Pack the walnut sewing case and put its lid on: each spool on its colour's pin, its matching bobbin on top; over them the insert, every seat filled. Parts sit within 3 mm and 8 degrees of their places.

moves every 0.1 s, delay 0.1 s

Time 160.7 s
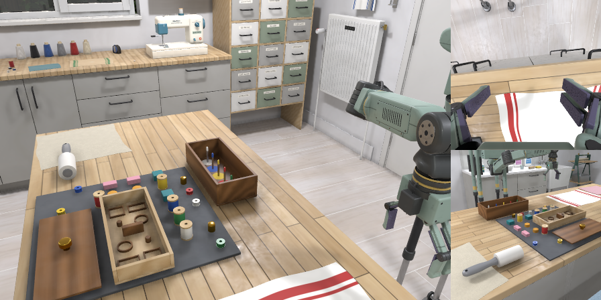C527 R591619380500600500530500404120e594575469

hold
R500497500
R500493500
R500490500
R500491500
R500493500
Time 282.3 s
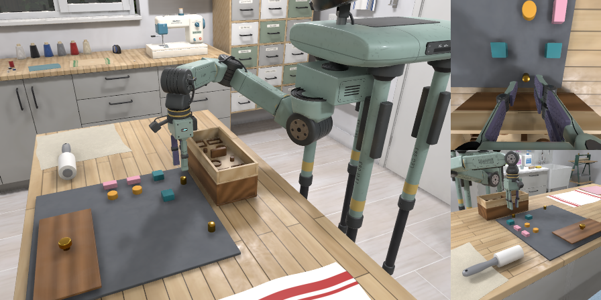C527 R468627479500600500459500591032e501579562

R500524500
R500522500
R500515500
R500508500
hold
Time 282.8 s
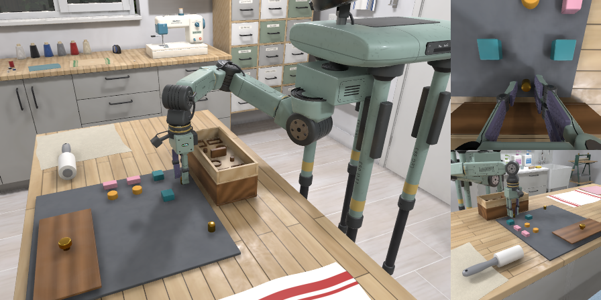C527 R468638479500600500460500591032e500583563

hold
R500500500
R500500500500500500479
hold
hold
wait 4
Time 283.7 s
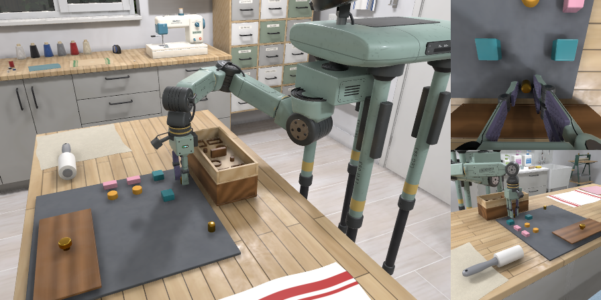C527 R468638479500600500460500591025e500584563

hold
hold
hold
hold
hold
R500492500
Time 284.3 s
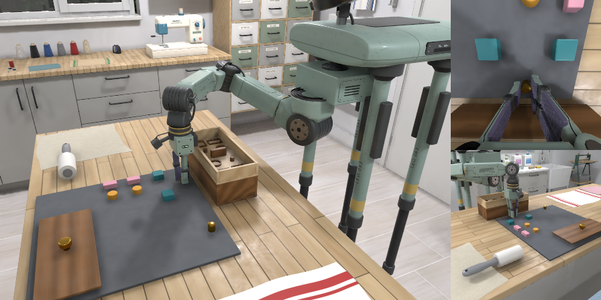C527 R468638479500600500460500591017e500584563

R500482500
R500470500e502490498
R501463501
R502458502
R505459505
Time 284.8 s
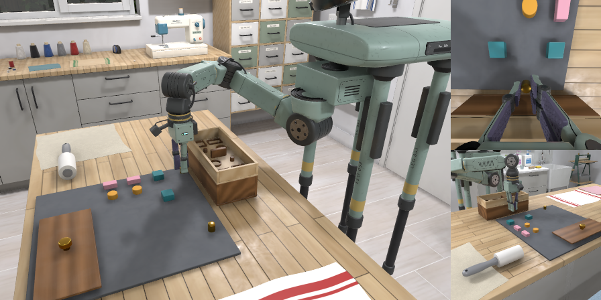C527 R468629479500600500460500591017e501579563

R511461513
R518464521
R525469527
R528477531
R525494528
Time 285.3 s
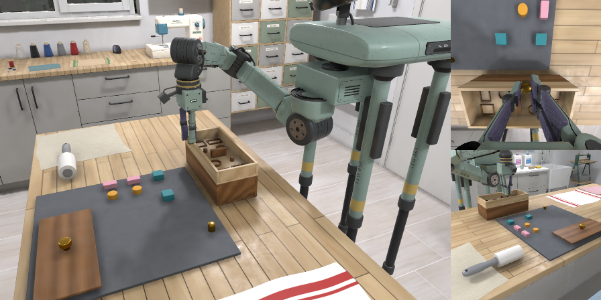C527 R476606488500600500459500591017e510571568

R519511521
R511522512
R504525505
R501523501
R500519500
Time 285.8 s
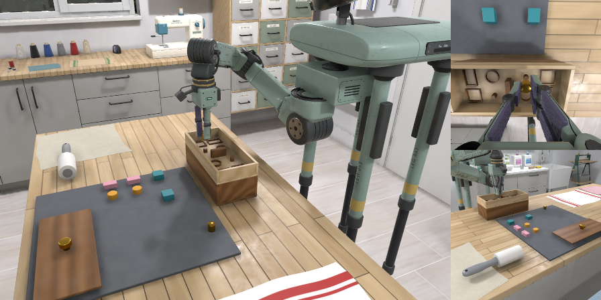C527 R485611497500600500459500591017e518576577

R500510500
hold
R500500500
hold
hold
hold
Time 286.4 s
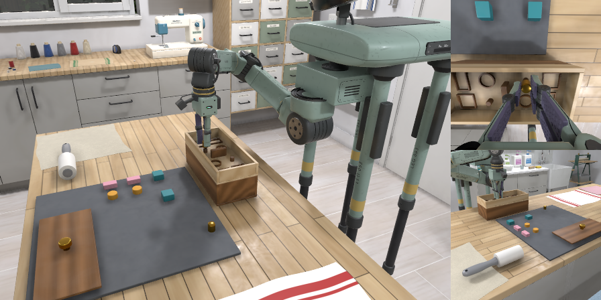C527 R485616497500600500460500591017e518578578

hold
R500501500
R500502499
R499503499
R499504500
R500505500
R500505500
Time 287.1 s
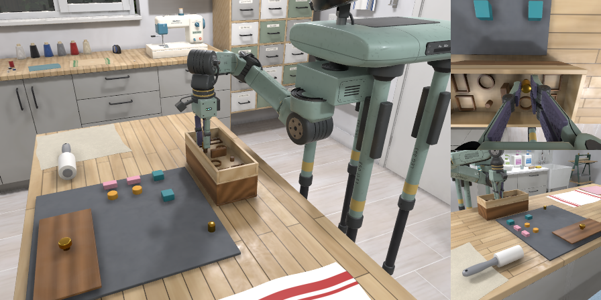C527 R484617497500600500459500591017e518579578

R500505500
R500504500
R500504500
R500505500
R500504500
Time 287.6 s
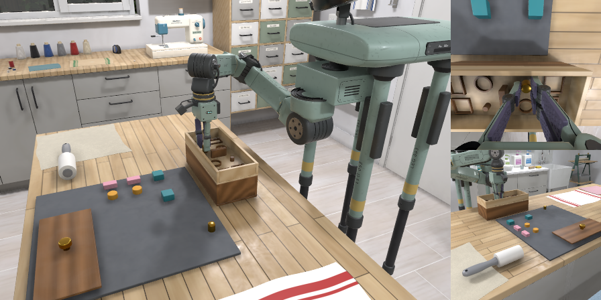C527 R484620497500600500459500591017e518580578

hold
hold
R500501500500500500512
hold
R500500500
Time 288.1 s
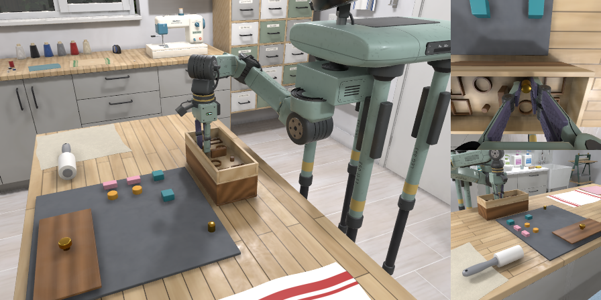C527 R485621497500600500459500591021e518580578

hold
hold
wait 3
R500491500
R500481499
R501471492
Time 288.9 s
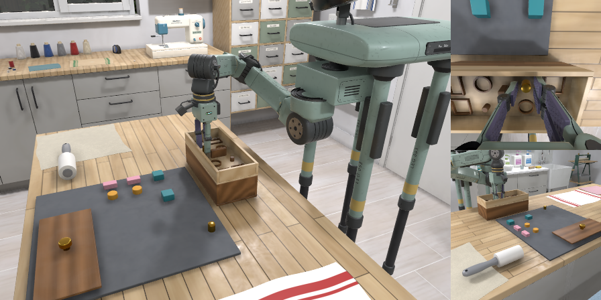C527 R485620497500600500460500591029e518580578

R502466482
R503474467
R505488454e474480467
R505498448
R505502447
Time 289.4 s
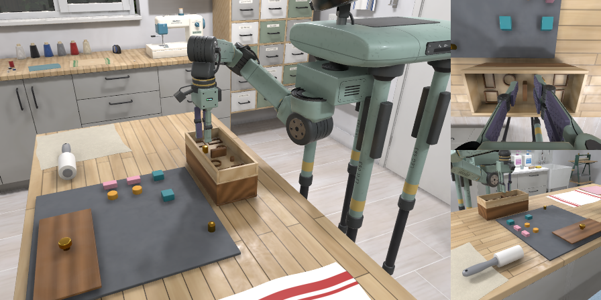C527 R486606484500600500459500591029e511569567

R505504447e468497458
R506505447e465506455
R505506446e466510452
R505506447e473506452
R505507448e481500452
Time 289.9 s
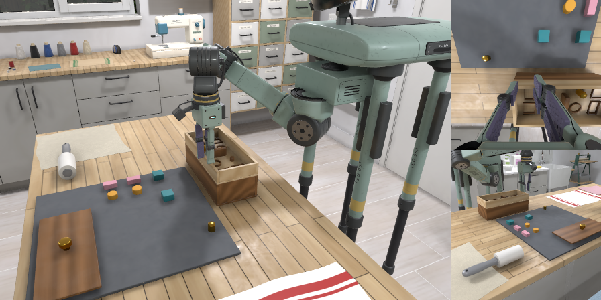C527 R489608454501600501459500591029e494567542

R505508448499500501500e482505450
R505512452e482514453
R504519459e487514461
R502525474
R501528486
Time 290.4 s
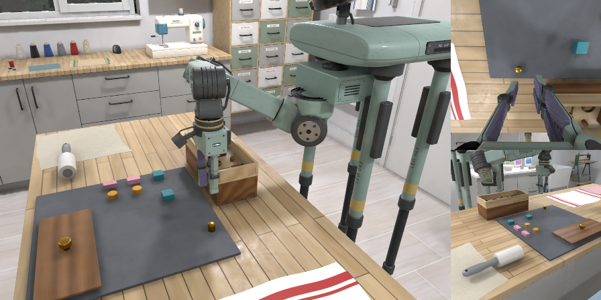C527 R492614428500600501459499591029e484571516

R500526494
R500521498
R500511500
hold
hold
